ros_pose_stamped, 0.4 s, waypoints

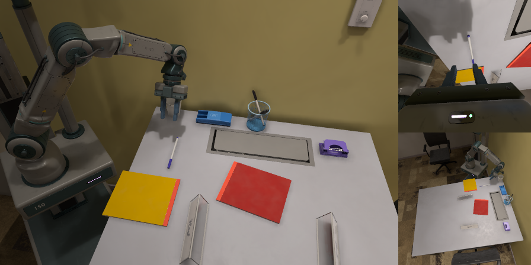R 210 451 122, 32 -36 -87, 79 61 4, 38. Camera 959 56 861, -58 41 -70, 58 82 0
pose: {position: {x: 0.2101, y: 0.4506, z: 0.1222}, orientation: {x: 0.433, y: 0.866, z: -0.094, w: 0.232}}
gripper: {position: 0.0381}

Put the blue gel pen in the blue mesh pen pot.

pose: {position: {x: 0.2330, y: 0.4629, z: 0.0252}, orientation: {x: 0.372, y: 0.891, z: -0.097, w: 0.240}}
gripper: {position: 0.0351}
